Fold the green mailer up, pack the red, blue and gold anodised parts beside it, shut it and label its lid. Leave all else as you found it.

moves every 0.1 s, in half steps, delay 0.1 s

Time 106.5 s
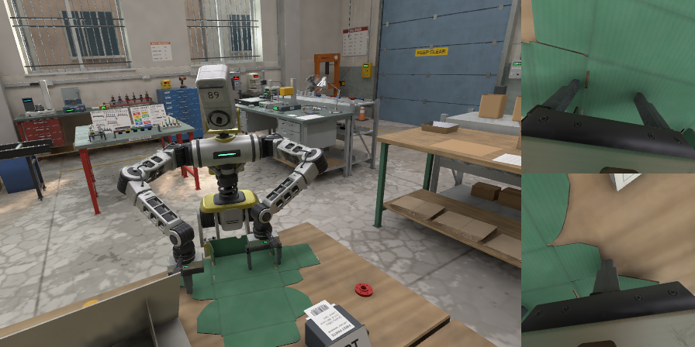C520 R432677459498600499402498479000e383592500 L495679490500600500403500478100e547591528

R521476503
R523478503
R528480504
R530480505
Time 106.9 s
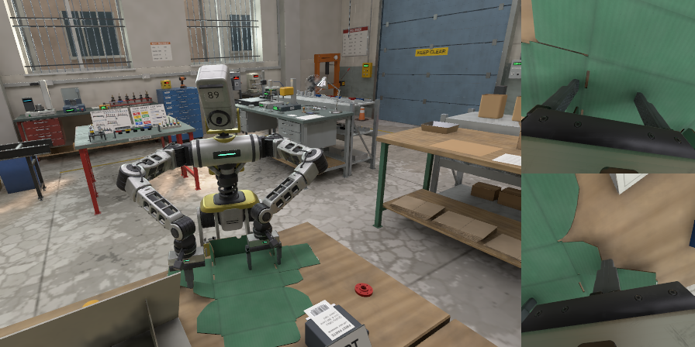C520 R434671459498600499402498479000e383588500 L495679490500600500403500478100e547591528

R536478506
R543478508
R554480511
R563484512502498493500
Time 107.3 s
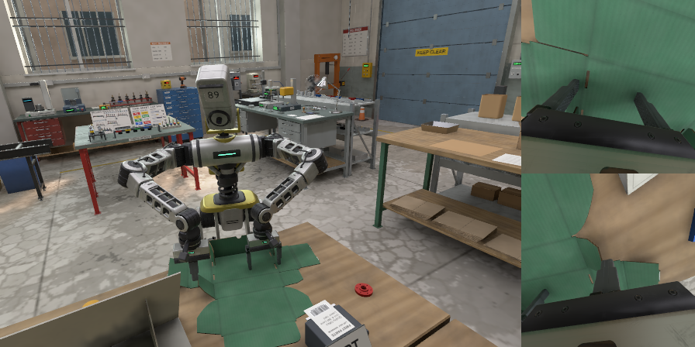C520 R441665461499600499402499479000e386585500 L495679490500600500403500478100e547591528

R563488512505500486500
R563492512506500476500
R564504511507500469500e498516500
R561516512507500468500e498526499
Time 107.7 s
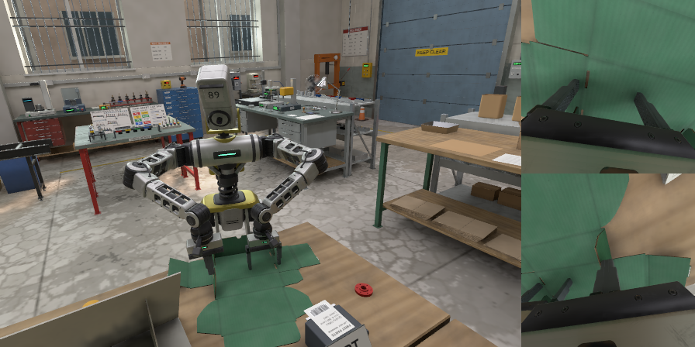C520 R454663464514599503403515479000e389587499 L495679490500600500403500478100e547591528

R556530509508500465500e496538499
R547540507508500467500e494548501
R534550506506500476500
R526550504504500483500
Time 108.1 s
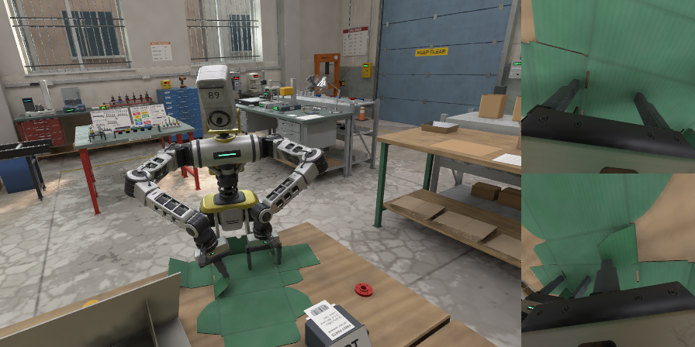C520 R464669465534594508408535480000e388594499 L495679490500600500403500478100e547591528

R513536501
R504514499501500496500
hold
hold
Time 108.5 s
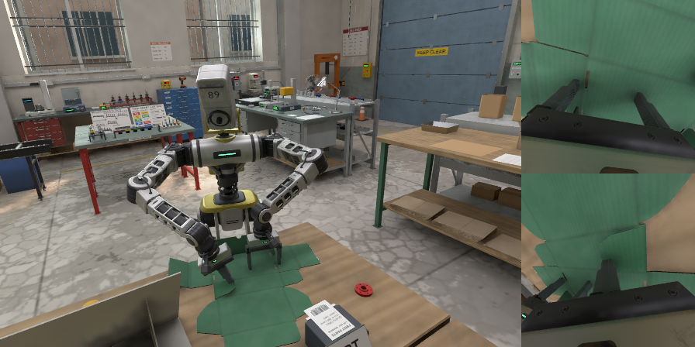C520 R466675466540591509411541480000e389600500 L495679490500600500403500478100e547591528

hold
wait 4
R499504496
hold
hold
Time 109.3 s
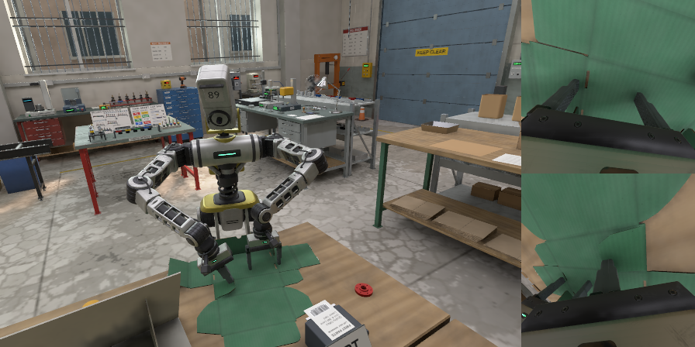C520 R466675466540591509411541480000e388600500 L495679490500600500403500478100e547591528

R501504498
hold
hold
R495470497498500507500
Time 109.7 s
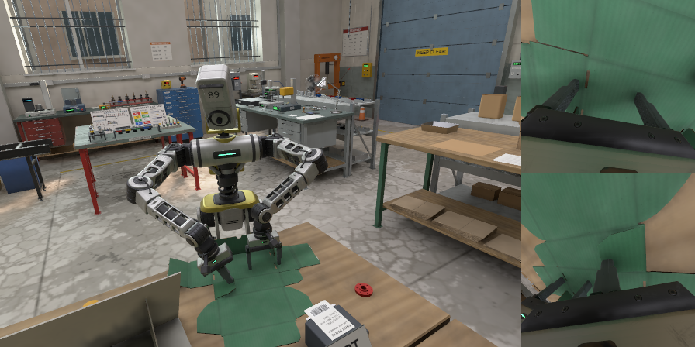C520 R466675466540591509411541481000e389600500 L495679490500600500403500478100e547591528

R489438497497500515500
R488422493496500517500
R487430497498500517511 L502514500
R485454508497500515500 L504478501
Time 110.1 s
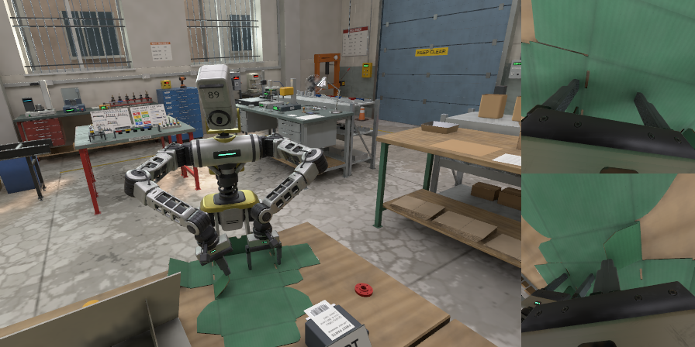C520 R464664466532594507408533480000e388592499 L495679490500600500403500478100e547591528

R482480521497500513513 L511432502500502500496
R480490529497500513500 L515398503
R481492531497500515526 L527400510500500500474
R484498535498500517500e503470503 L556430517
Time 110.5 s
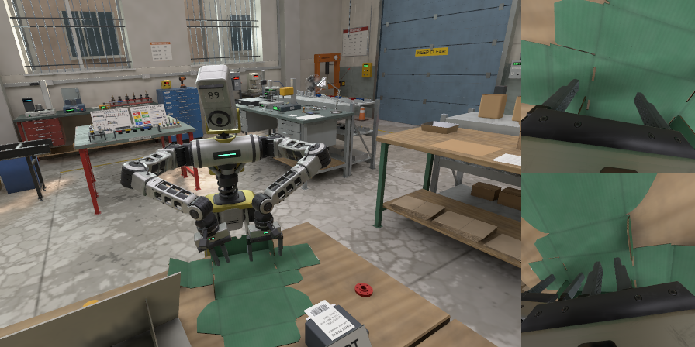C520 R461657469522597504405522479022e387585500 L497666491500600500402500478100e551584530

R487502538496500519540 L582460525500500500460e563472557
R495508547495500524540 L598484532500500500460
R502516549494500526522 L602496531502500500460
R502538533496500517500 L603512533502500500469
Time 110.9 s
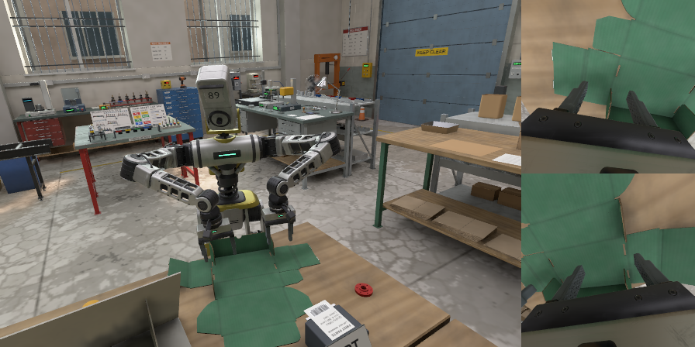C520 R458658479505600501402505479088e392578500 L515656496500600499402500478055e567579545

R500554510 L599524536500500500468
R500564502 L590540538
R500560500 L585554537502500500487e535520557
R500538500 L581562538
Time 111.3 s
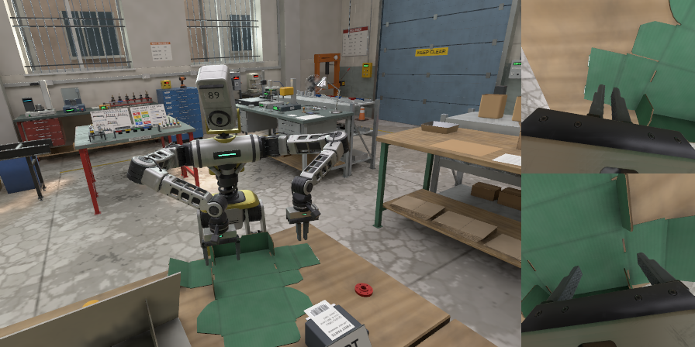C520 R458667482500600500402500479100e395582499 L534660503499600500402499478013e576582557

R500518500 L571564536
R500526498 L541560523
R500544498 L512554505
R500546500 L497540497
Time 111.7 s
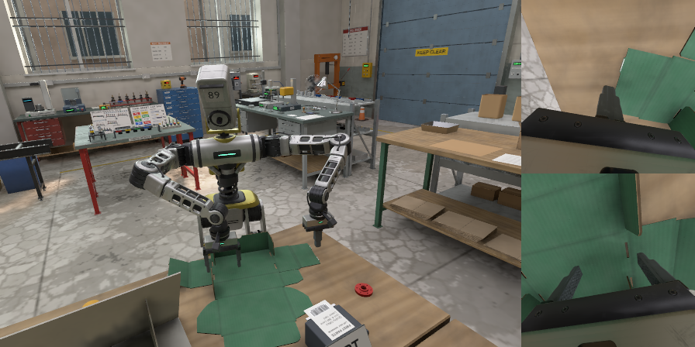C520 R458674482500600500402500479100e396586498 L548674510499600500402499478000e581587566

R500534500 L496524499
R500524500 L491512498
L488506495
L486502493
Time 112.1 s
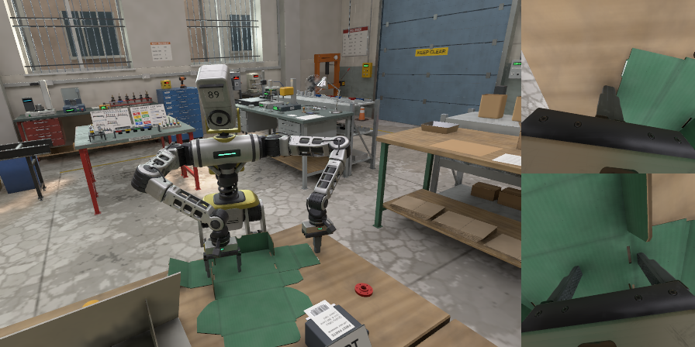C520 R458679482500600499402500479100e397589498 L547679510500600500402500478000e580589563

L488502495500500500500
L493502496
hold
L491494496
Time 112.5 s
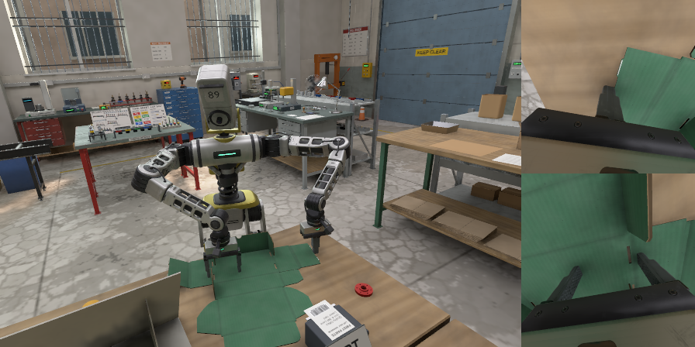C520 R458679482500600500402500479100e397589498 L546679509501600500402501478000e579589562

L489484497
L488476495
L486474495
L484476494
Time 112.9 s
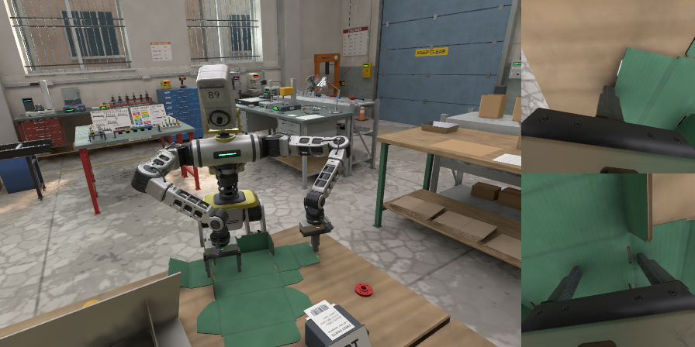C520 R458679482500600500402500479100e397589498 L545677509501600500402501478000e579588562

L482478494
L480478495
L480478493e497486495
L478480493
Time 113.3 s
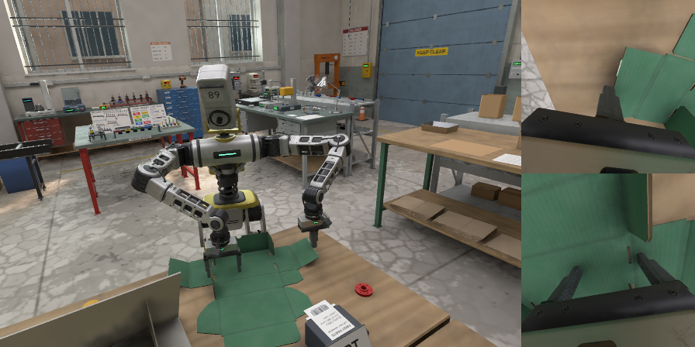C520 R458679482500600500402500479100e397589498 L543671509501600500402501478000e579586562

L475482492
L469480491
L460476489
L454478487
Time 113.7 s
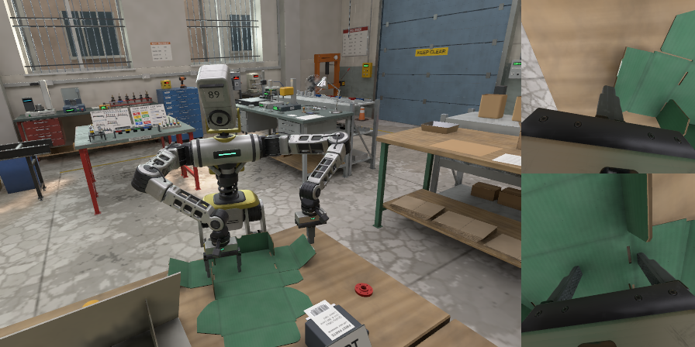C520 R458679482500600500402500479100e397589498 L540666508502600500402502478000e579584561

L454484487
L469494491
hold
L497508497
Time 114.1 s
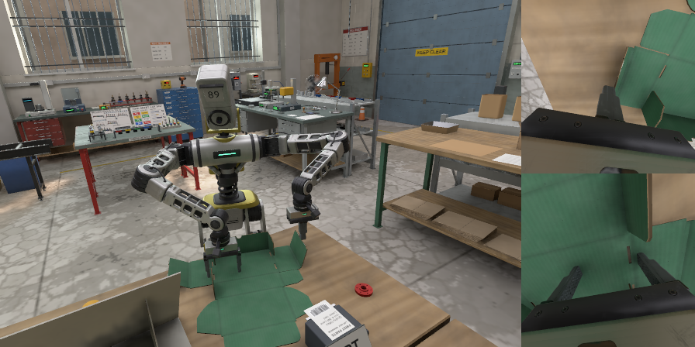C520 R458679482500600500402500479100e397589498 L532661507501600500402501478000e576582558

hold
L505510497
L537516499
L571524497
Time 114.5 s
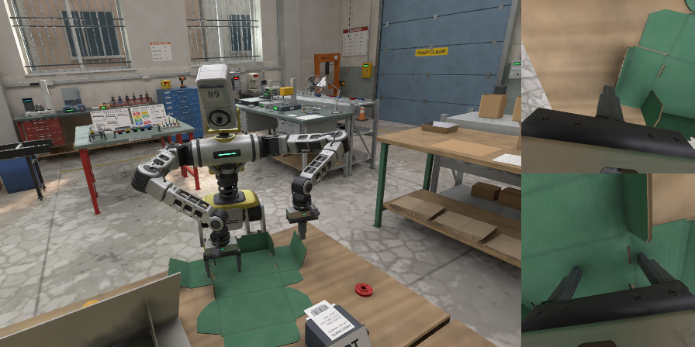C520 R458679482500600500402500479100e397589498 L533661507500600500402500479000e578583559

L577526471
L562520442e491504482
L533510418e473498447
L508504407
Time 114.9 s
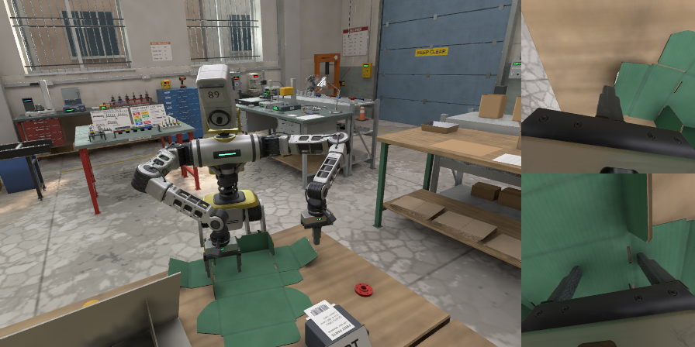C520 R458679482500600500402500479100e397589498 L547666501500600500402500478000e578584560

L477508413
L451514427
L429522453
L420530474
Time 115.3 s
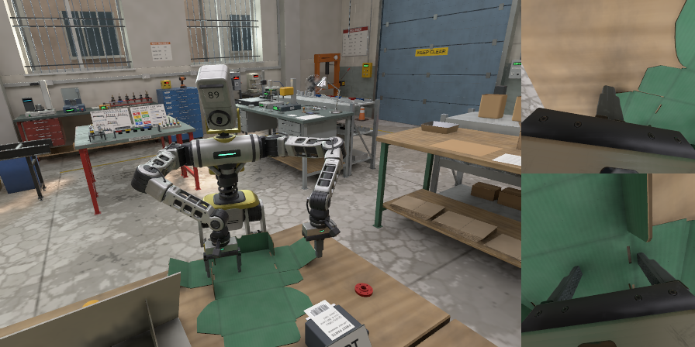C520 R458679482500600500402500479100e397589498 L543667484500600500402500478000e569586545

L443544487
L473554492
L493548498
L497532497
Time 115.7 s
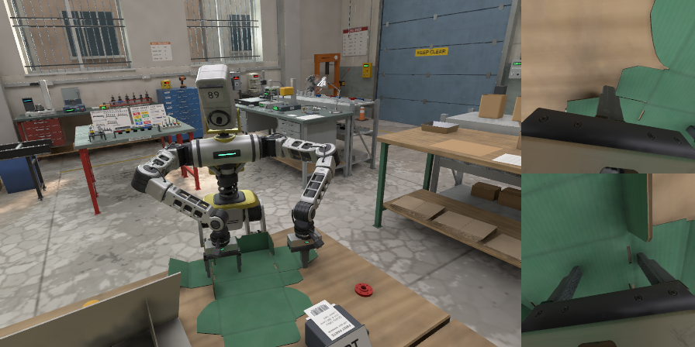C520 R458679482500600500402500479100e397589498 L531675480500600500402500478000e562591538

L495516495
L491506496
L489502497
L489502497
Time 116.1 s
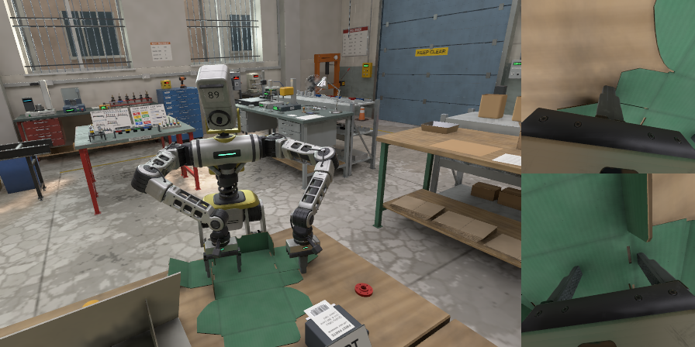C520 R458679482500600500402500479100e397589498 L529679480500600500402500478000e560593536

L493502496
hold
L491492496
L488482495
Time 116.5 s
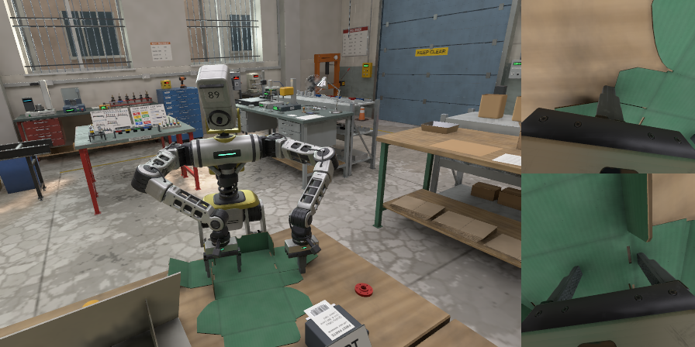C520 R458679482500600500402500479100e397589498 L529679480501600500402501478000e560593536

L486476495
L484476494
L482476494
L480478493e495482497
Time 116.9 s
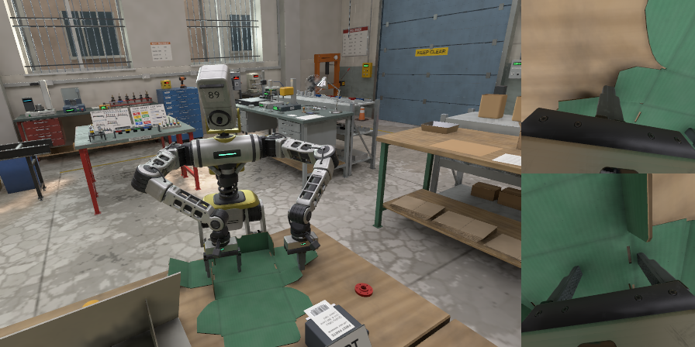C520 R458679482500600500402500479100e397589498 L528675480501600500402501478000e560590536

L478480493
L473480492
L467478490
L460476487
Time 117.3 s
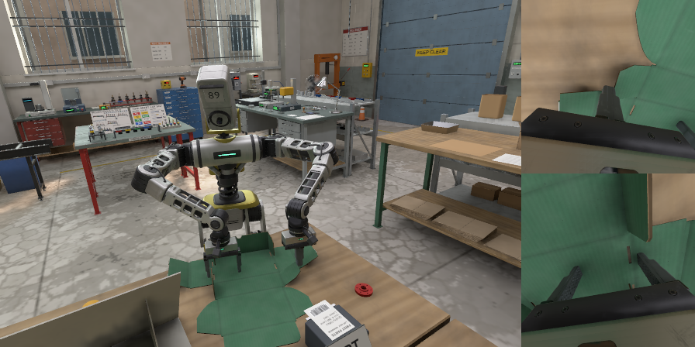C520 R458679482500600500402500479100e397590498 L526670479502600500402502478000e559587536

L449478486
L440482484499502506500
L434490483497502515500
L438494484494500524500
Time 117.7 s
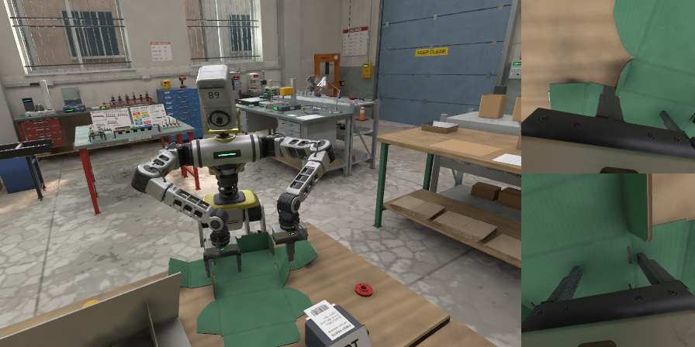C520 R458679482500600500402500479100e397590498 L516664477500600500402500479000e555585533

L438504484493498531500
L438516484494500534500
L445530485492500535500
L455540486492500533500
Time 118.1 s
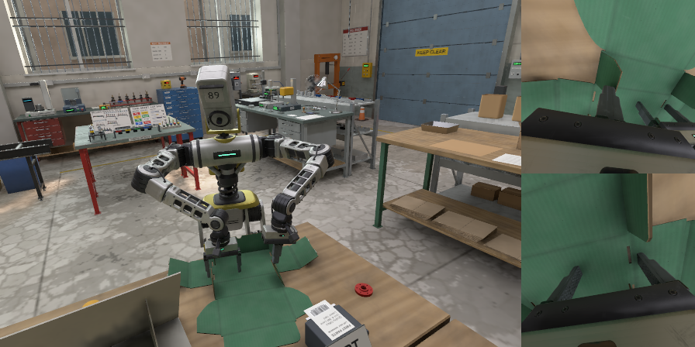C520 R458679482500600500402500479100e397590498 L503664475479598496404479479000e555589532

L467548490494500524500
L475552492496500517500
L486536495
L497514497
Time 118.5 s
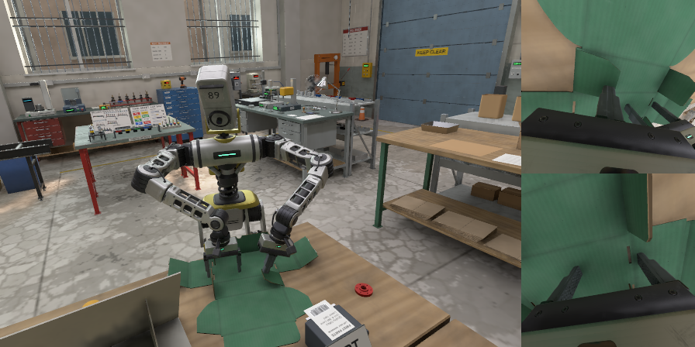C520 R458679482500600500402500479100e397589498 L495673473461592491410460480000e555599533

hold
hold
hold
hold
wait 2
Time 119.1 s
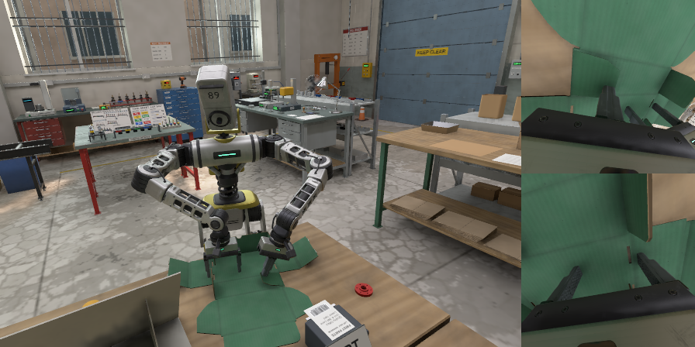C520 R458679482500600500402500479100e397590498 L495675473461591491411459481000e555600533

hold
L501506496
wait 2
L501504496
hold
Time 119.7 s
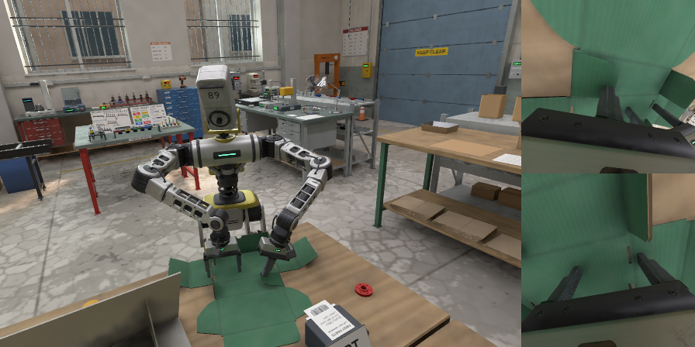C520 R458679482500600500402500479100e397590498 L495675472461591491411459481000e555601533

hold
L507458496502500491500e499460494
L517418496506502482515
L529418491515502476500
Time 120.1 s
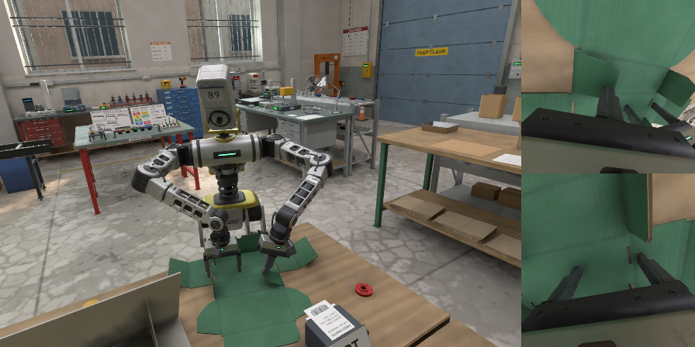C520 R458679482500600500402500479100e397589498 L496666472466594492408465480000e554593532

L538448489522504474535
L542470486529504474500
L544488485531504476540
L544496485532504478537
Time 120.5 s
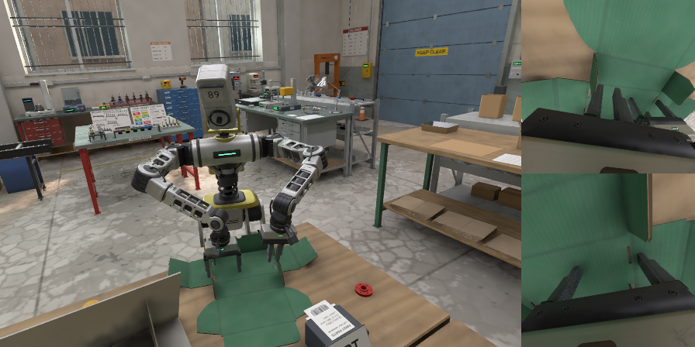C520 R458679482500600500402500479100e397589498 L504658470482598509404485479034e548588528

L542502486530504478500
L524524496518502487500
L506546507
L501558512501500498500
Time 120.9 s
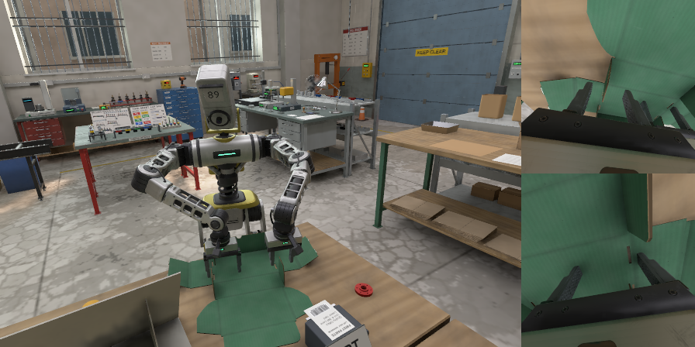C520 R458679482500600500402500479100e397589498 L510660469494597525402499479055e534591522

L499560513
L497560511
L498556511
L499536506
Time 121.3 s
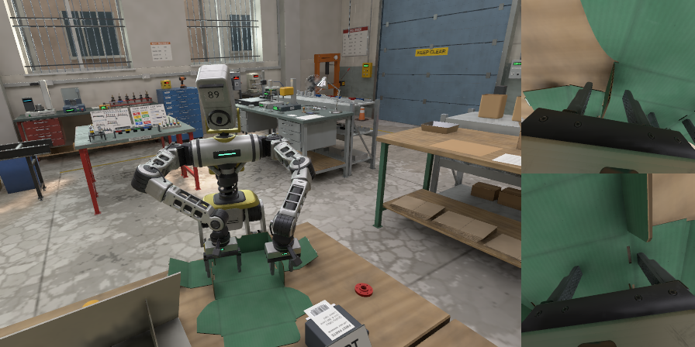C520 R458679482500600500402500479100e397589498 L510674472495597526402500479055e535599523

hold
hold
L499502496500500500460
L499502496500500500460
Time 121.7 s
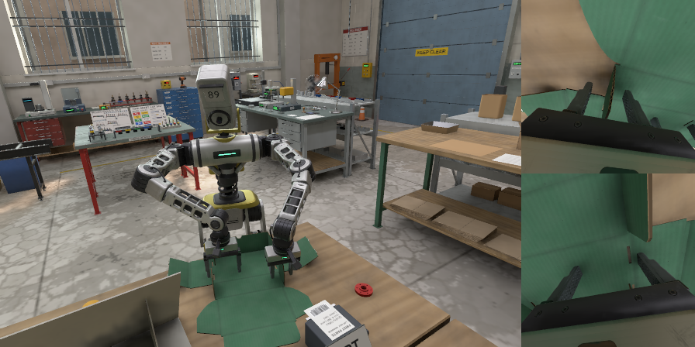C520 R458679482500600500402500479100e397589498 L510675473495597525402500479055e535599523

L500502498500500500460
L501502498500500502480
hold
hold
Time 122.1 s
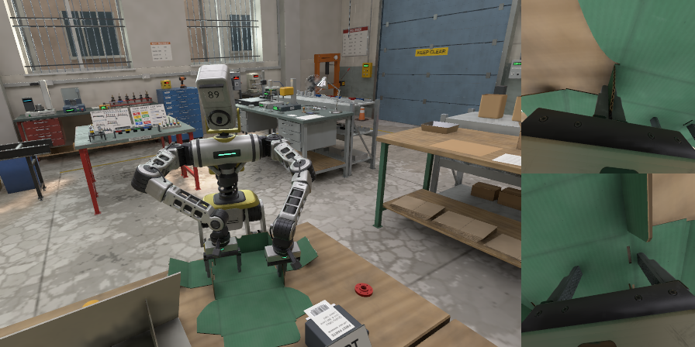C520 R458679482500600500402500479100e397589498 L509675473494597525402500479002e535599523

R500518502500498500481
R500484500
R500442498502500500464
R497406488
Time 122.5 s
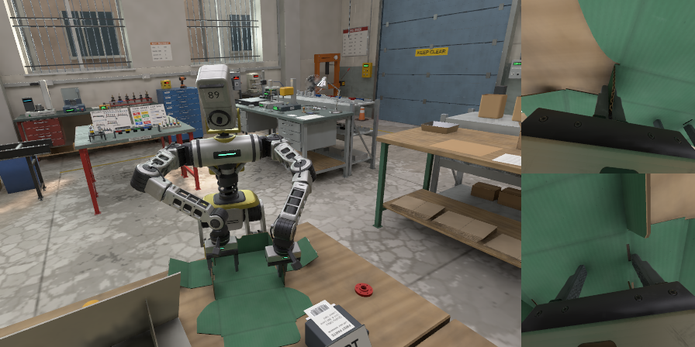C520 R458676482500600500402500479067e396589498 L510675472494597525402499479002e536599523

R490400484500500502491
R482414469507500502500
R476432452513500503500
R474458434522500505500
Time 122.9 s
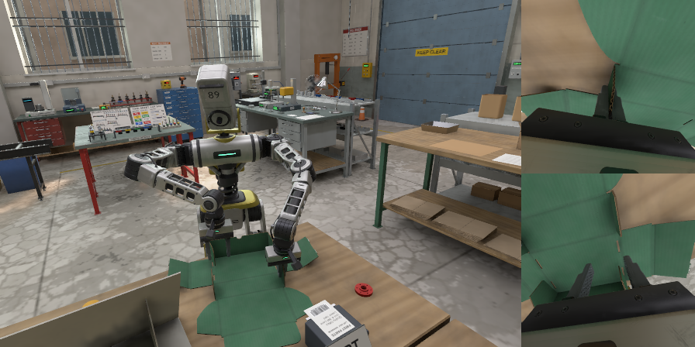C520 R455656477500600503402500479055e392579499 L510675472494597525402499479002e536599523

R474480428529500507500 L500502502500500498500
R484494450522500505500 L500500502489500497500
L501496504476500494500
L499496504467500492500
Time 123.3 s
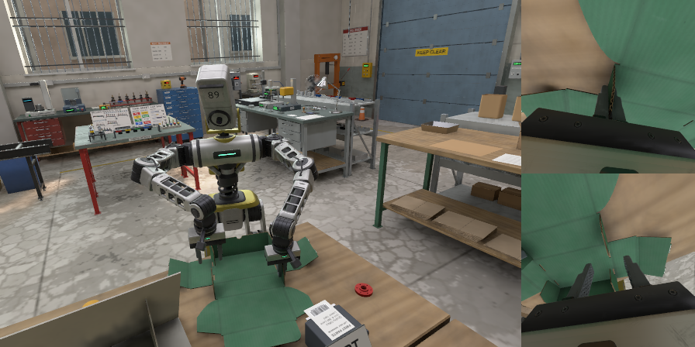C520 R451652465496598519402500479055e398582498 L509675473497599517402500479002e541596525

L499496506465500492500e551460523
L499496506466500494500
L499496506466500494500
L499498506463500492500
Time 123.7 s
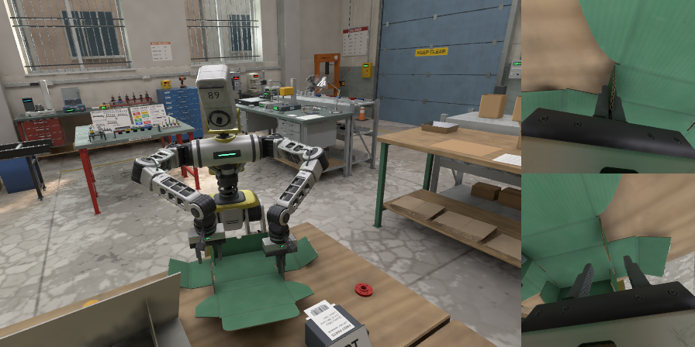C520 R451652465496598519402500479055e398582498 L509673474501600495402500479002e548590528

L498498507463500492500
L498500507465502492500
L498500509465502492500e511480510
Re504496499 L498502509465500492500
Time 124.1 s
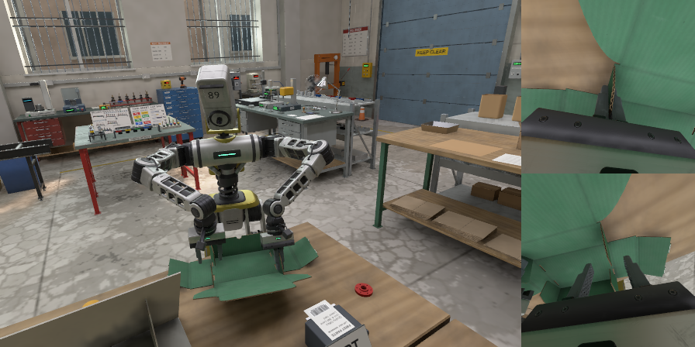C520 R451652465496598519402500479055e398582498 L509672476507595470402500479002e554584532

L498502509467500492500
L498504507478500495500
hold
L500506502498500500500
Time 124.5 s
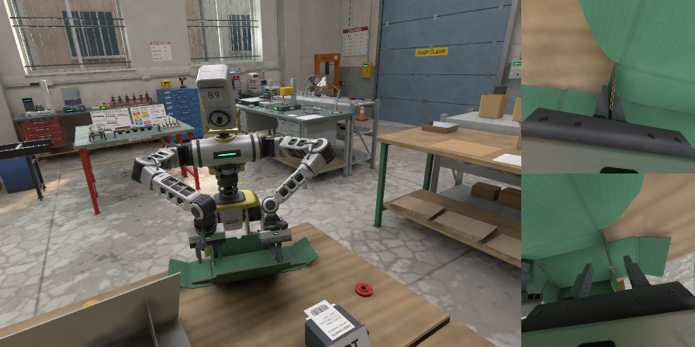C520 R451652465496598519402500479055e398582498 L508671477511587451402500479002e555583533

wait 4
R500500500
R500498502
hold
hold
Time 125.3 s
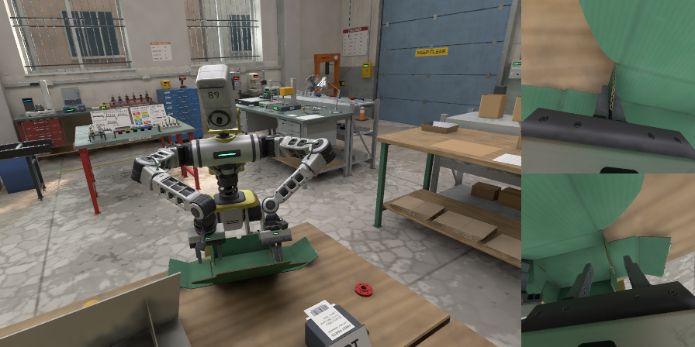C520 R451652465496598519402500479055e398582498 L508671477510587451402500479002e555583533

hold
R499526504
R498552509
R497564511 L500506500
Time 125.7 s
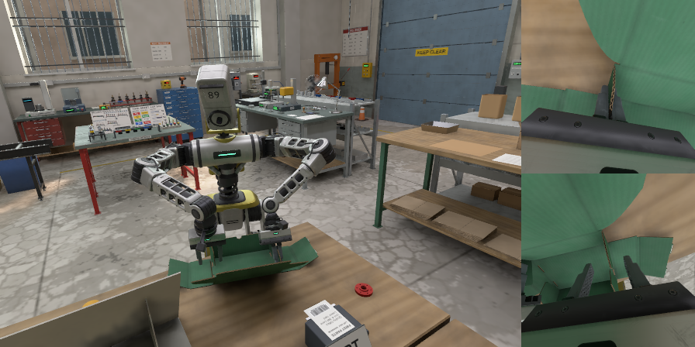C520 R451657466496598519402500479055e397584498 L508671477510587451402500479002e555583533

R497562511
R498560511
R498556511500500500460
R499536506500500500460
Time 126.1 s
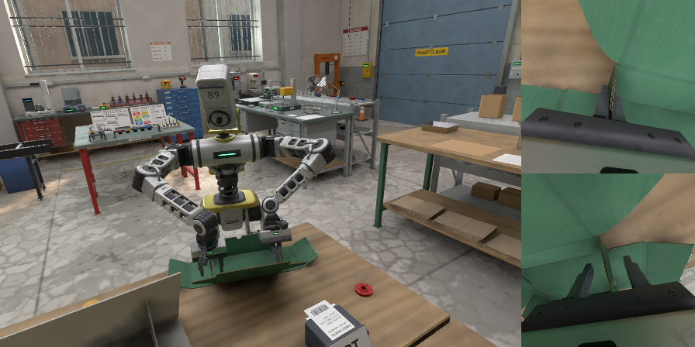C520 R450670469496598519402500479050e397591498 L508671477510587451402500479002e555583533

R499512502500500500460
R500500498500500500481
hold
hold
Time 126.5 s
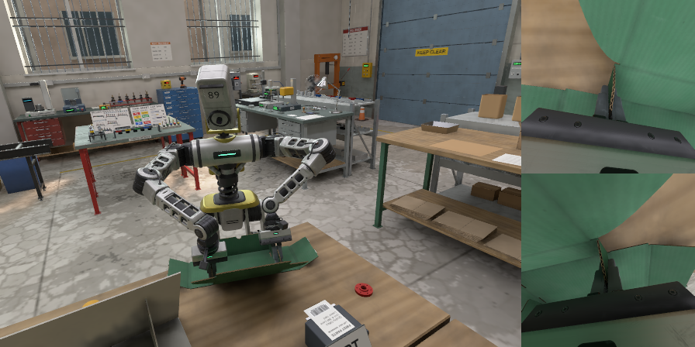C520 R450671469496598519402500479003e398592498 L508671477510587451402500479002e555583533

L500506500500500500528
hold
hold
hold
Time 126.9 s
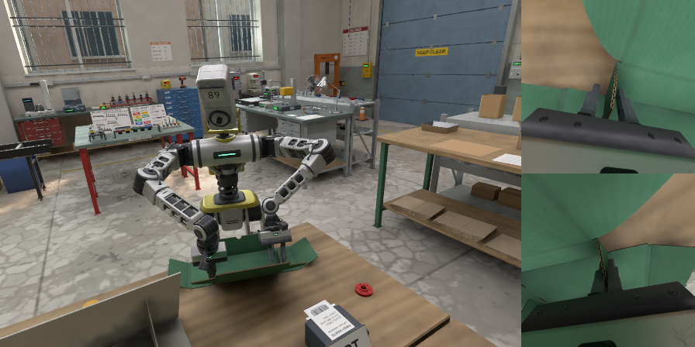C520 R450671469496598520402500479003e398592498 L508672477510587452402500479030e555583533

L500494502
L497470515
L493444531
L491432539
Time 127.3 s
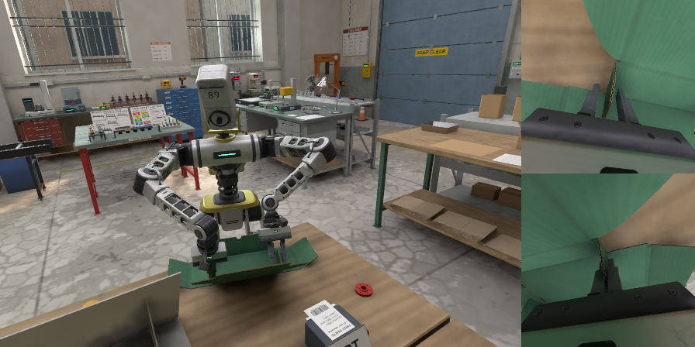C520 R450671469496598520402500479003e398592498 L508667480510587451402500479030e556582534

R500500500494500499500 L497436540500500502492
R499502504481500496500 L522458538501494512500
R498504507465500492500e460464504 L548482536502488526492
R498504511459500492500 L560496535504486534500e586528599
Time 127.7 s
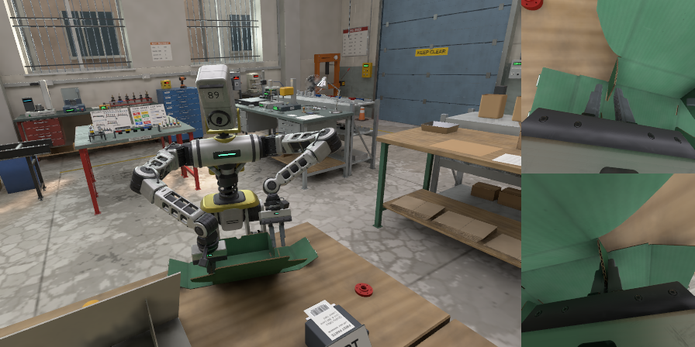C520 R450671470498599511402500480003e395590498 L510656488506587452403493476014e563575541

R498504511457500492500 L563498532502486534495e577538607
R497506511457500492500 L563500532502486533500
R496506509459498492500 L561500530502486533500
R496508509459498492500 L558506527504486534500e537540600
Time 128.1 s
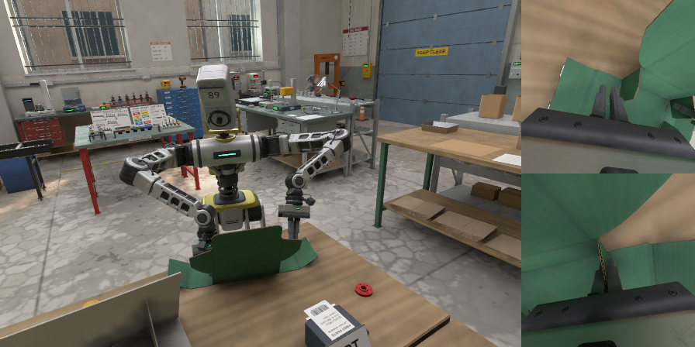C520 R449672472505597476402500479003e387582500 L525655496486587453412467465008e581582569

R498510509459500492500e478526503 L559512521504486534492
R498510507457500492500e478542501 L560522518502486533500e514528575
R499508506461500491500 L555528513502484533500e510520559
R500506502476500494500 L554534510504484532500e504516542
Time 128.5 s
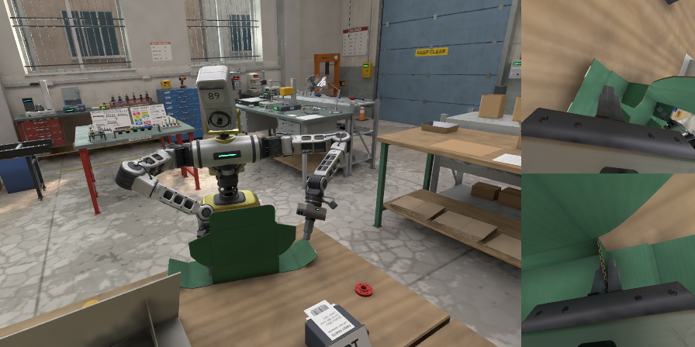C520 R449674474510587451402500479003e383586500 L536658499472584453425450456000e585588583

L553540506504484532500
L552540504502484533500
R500500498 L548538503501484531500
L531524501500490518500
